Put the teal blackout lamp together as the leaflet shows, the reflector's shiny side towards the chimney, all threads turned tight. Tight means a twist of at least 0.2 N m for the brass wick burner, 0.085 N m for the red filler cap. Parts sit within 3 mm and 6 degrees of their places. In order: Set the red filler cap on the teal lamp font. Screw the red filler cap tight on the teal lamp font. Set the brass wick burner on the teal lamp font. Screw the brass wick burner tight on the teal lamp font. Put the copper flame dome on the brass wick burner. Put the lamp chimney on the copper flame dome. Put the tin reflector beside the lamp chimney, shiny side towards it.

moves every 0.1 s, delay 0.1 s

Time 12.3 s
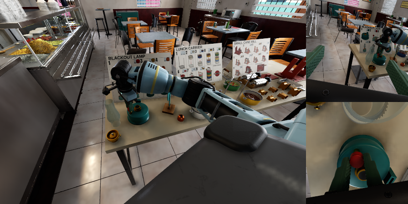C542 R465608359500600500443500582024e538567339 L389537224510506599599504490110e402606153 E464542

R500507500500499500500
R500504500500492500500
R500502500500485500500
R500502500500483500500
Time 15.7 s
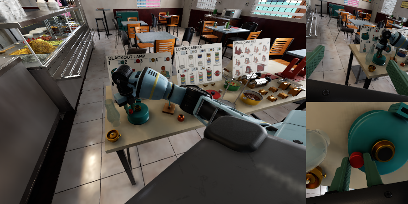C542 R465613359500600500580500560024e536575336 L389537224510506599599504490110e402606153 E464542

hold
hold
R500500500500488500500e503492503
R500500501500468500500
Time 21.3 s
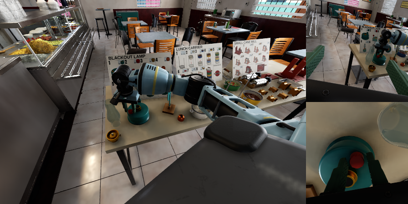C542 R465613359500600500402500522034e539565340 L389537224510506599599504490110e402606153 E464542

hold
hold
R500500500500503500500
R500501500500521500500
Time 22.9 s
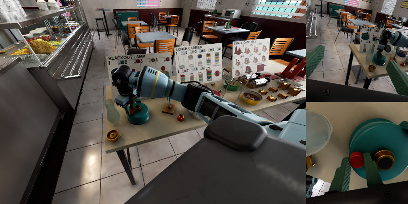C542 R465613359500600500561500579024e537572337 L389537224510506599599504490110e402607153 E464542

R500501500500510500500
hold
hold
R500501501500500500510
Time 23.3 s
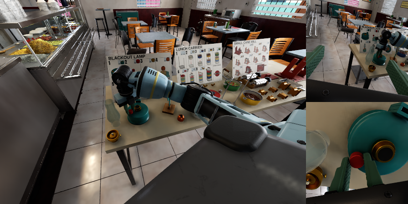C542 R465613359500600500580500560024e537573337 L389537224510506599599504490110e402607153 E464542

hold
R500501500
hold
R500500500500488500500
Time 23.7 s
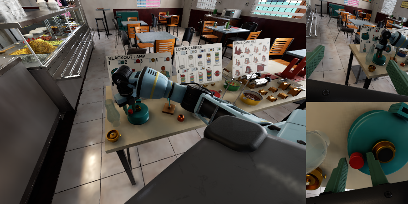C542 R465614359500600500580500560034e537573337 L389537224510506599599504490110e402606153 E464542

R500499500500468500500
R500499501500455500500
R500499500500450500500
R500499500499449499500
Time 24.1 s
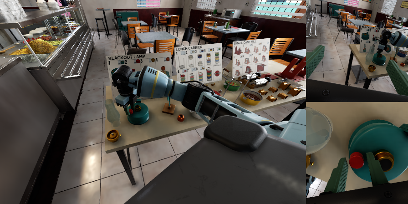C542 R465613359500600500550500587034e538571337 L389537224510506599599504490110e402606153 E464542

R500499500499449499500
R500500500500450500500
R500500500500450500500
R500500500499450499500
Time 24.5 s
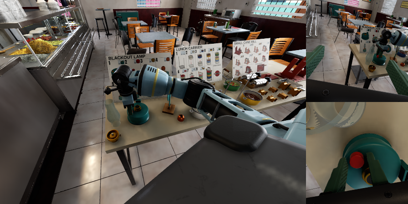C542 R465613359500600500467499594034e539568339 L389537224510506599599504490110e402606153 E464542

R500500500499450499500
R500500500499450500500
R500501500500449500500e501499501
R500500500500461500466
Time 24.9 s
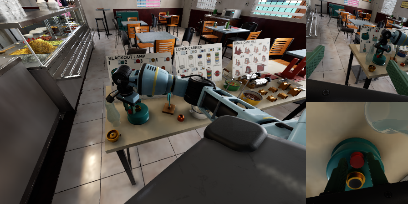C542 R465613359500600500411500545034e539565339 L389537224510506599599504490110e402606153 E464542

R500500500500481500500
hold
hold
R500500500500512500500
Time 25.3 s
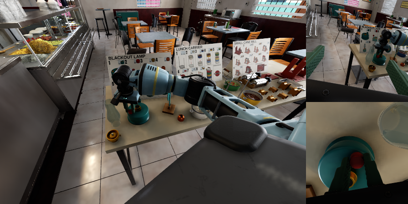C542 R465613359499600500402499520024e539565339 L389537224510506599599504490110e402606153 E464542

R500501500500532500500
R500501500500546500500
R500501500500550501500
R500501500501550501500
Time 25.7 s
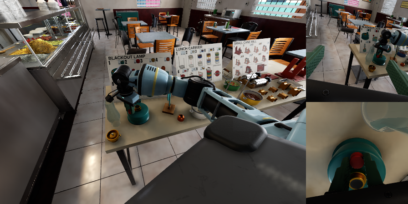C542 R465613359500600500419500558024e539566339 L389537224510506599599504490110e402606153 E464542

R500501500501550500500
R500501500501550500500
R500501500501550501500
R500501500501550501500
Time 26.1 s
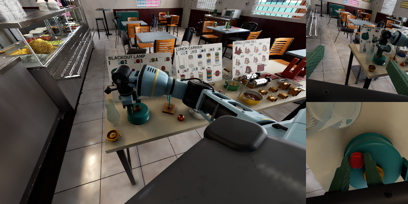C542 R465613359500600500490500600024e538569338 L389537224510506599599504490110e402606153 E464542

R500501500501550501500
R500501500501550500500
R500501500501551500500
R500501500501539500500
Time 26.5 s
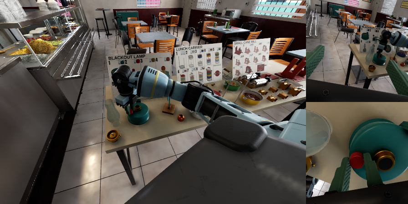C542 R465613359500600500562500579024e538571337 L389537224510506599599504490110e402606153 E464542

R500501500500519500500
hold
hold
R500501500500500500510
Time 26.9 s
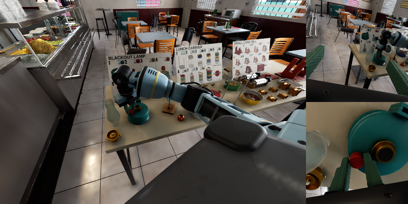C542 R465613359500600500580500560024e537573337 L389537224510506599599504490110e402606153 E464542

hold
hold
hold
R500500500500496500500
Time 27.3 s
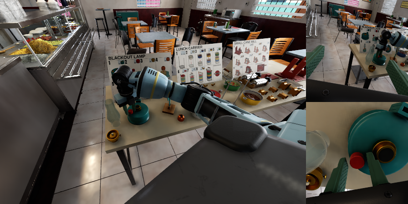C542 R465613359500600500580500560034e537573337 L389537224510506599599504490110e402606153 E464542

R500500500500478500500
R500499501500459500500
R500499501500451500500
R500499501500450499500
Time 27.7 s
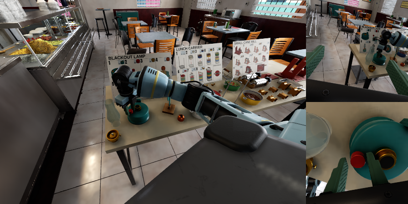C542 R465613359500600500558500582034e538572337 L389537224510506599599504490110e402606153 E464542

R500499500500450499500
R500500500499449500500
R500500500499449500500
R500500500500449499500
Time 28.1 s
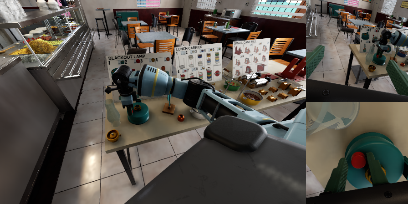C542 R465613359500600500476500597034e539568339 L389537224510506599599504490110e402606153 E464542

R500500500500449500500e500498501
R500500500499450500500
R500501500499449499500
R500499500500453499466
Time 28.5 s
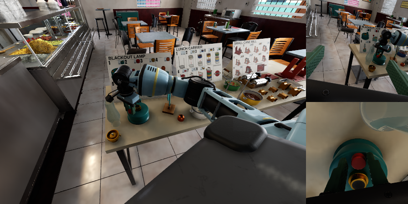C542 R465613359500600500420500560034e539567339 L389537224510506599599504490110e402606153 E464542

R500500500500470500500
R500500500
hold
R500500500500504500500
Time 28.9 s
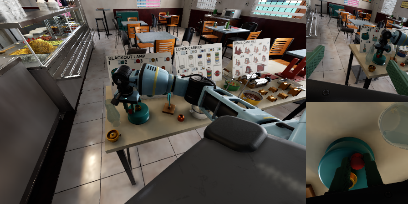C542 R465613359500600500402500519024e539565339 L389537224510506599599504490110e402606153 E464542

R500501500500521500500
R500502500500540500500
R500502500500550501500
R501502500500551501500
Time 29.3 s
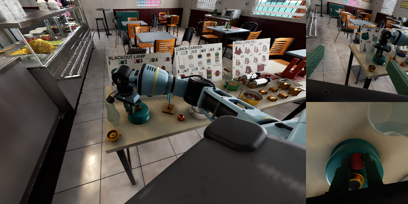C542 R465613359500600500418500557024e539566339 L389537224510506599599504490110e402606153 E464542

R501502500501550500500
R501502500501551500500
R501502499501551500500
R501502499500551501500
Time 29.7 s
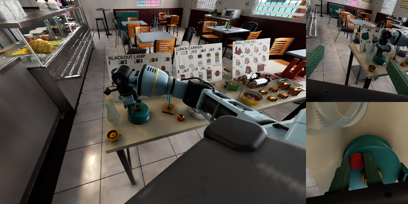C542 R465613359500600500471500596024e538568338 L389537224510506599599504490110e402606153 E464542

R500502499500551501500
R500502499501550500500
R500502499500550500500
R500502499500547500500
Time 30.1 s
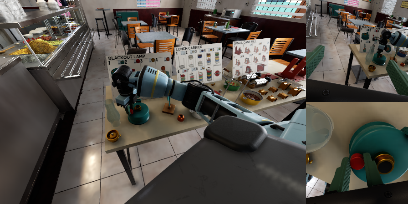C542 R465613359500600500554500584024e538571338 L389537224510506599599504490110e402606153 E464542

R500502499500530500500
hold
R500502499500501500500
hold
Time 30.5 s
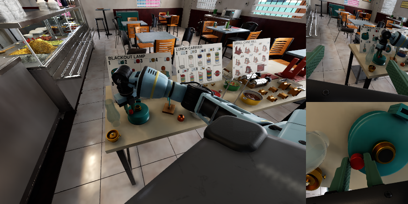C542 R465613359500600500580500560024e537572337 L389537224510506599599504490110e402606153 E464542

R500502499500500500510
hold
hold
hold
R500500500500495500500
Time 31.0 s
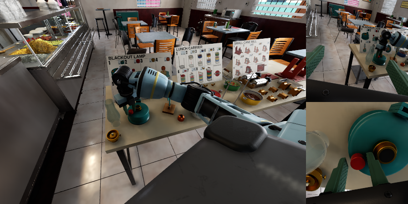C542 R465614359500600500580500560034e538573337 L389537224510506599599504490110e402606153 E464542

R500499500500476500500
R500498500500455500500
R500499500499445500500
R500499501499443499500
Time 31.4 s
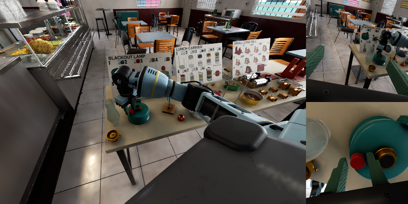C542 R465613359500600500554500584034e538571338 L389537224510506599599504490110e402606153 E464542

R500500500500444499500e500496501
R500500500500444500500
R500500500499444500500
R500499501499447499466
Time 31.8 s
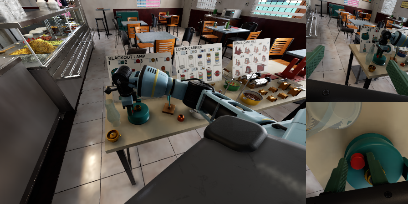C542 R465614359500600500472500596034e539569338 L389537224510506599599504490110e402606153 E464542

R500500500500467499500
R500500500500488500500
hold
R500500500500504500500
